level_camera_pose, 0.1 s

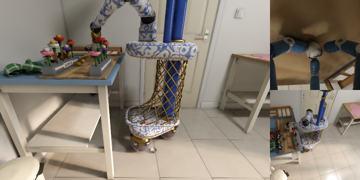R -308 185 1097, -16 89 42, -32 -45 83, 34, tips 0 -25 132, 22 13 133, -21 12 133. Base. Camera 1015, 0 39 92, 100 -1 0
R423546524484589542468455583034t500500500i500500500m500500500 B500500500

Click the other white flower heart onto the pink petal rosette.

Rt500500501i501500500m499500500
